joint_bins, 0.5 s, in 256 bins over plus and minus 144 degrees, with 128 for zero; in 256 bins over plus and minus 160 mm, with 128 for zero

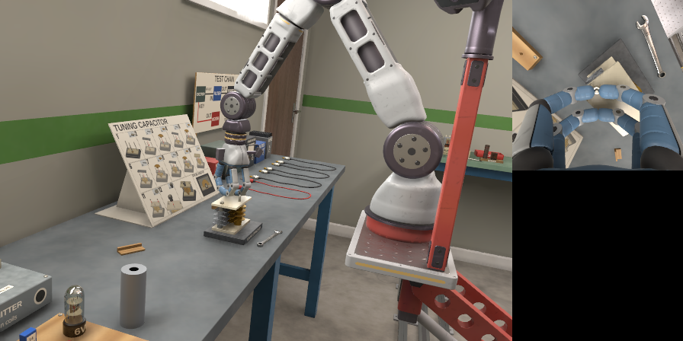R joints 6 29 122 0 29 -148, 701 -46 93, 0 0 -100, -79 62 0, 5, tips 18 -11 130, 18 10 131, -18 6 129, -18 -5 130. Torso joints 482. Base. Camera 282 1070 442, 29 -93 -22, -94 -32 9

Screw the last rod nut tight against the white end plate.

129 129 127 128 128 170 0 128 130 127 128 125 125 128 125 126 128 131 126 128 128 128 128
